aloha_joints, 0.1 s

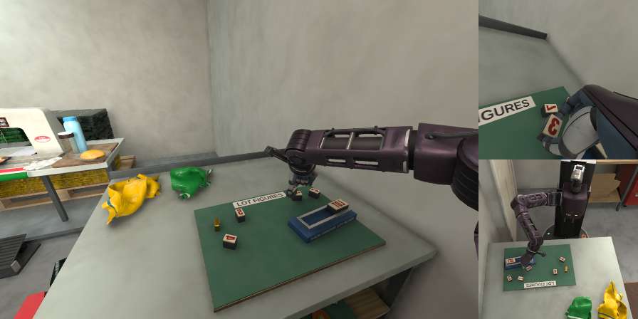R joints 133 40 -135 92 82 -68 99, 588 -265 94, 13 12 -98, 66 -75 0, 16, tips 12 19 104, 13 58 105, 6 37 54, -8 33 49, -18 33 44. Torso joints 448. Base. Camera 142 -18 405, 90 -16 -40, -18 -98 0
[2.315, 0.706, -2.356, 1.603, 1.439, -1.184, 1.734, 0.20, 0.012, 0.019, 0.104, 0.013, 0.058, 0.105, 0.006, 0.037, 0.054, -0.008, 0.033, 0.049, -0.018, 0.033, 0.044, 0.448, 0.000, 0.000, 0.000]

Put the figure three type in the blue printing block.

[2.278, 0.931, -2.214, 1.678, 1.386, -1.122, 1.369, 0.02, 0.013, 0.034, 0.100, 0.015, 0.044, 0.101, 0.006, 0.038, 0.052, -0.008, 0.034, 0.048, -0.018, 0.034, 0.043, 0.449, 0.000, 0.000, 0.000]
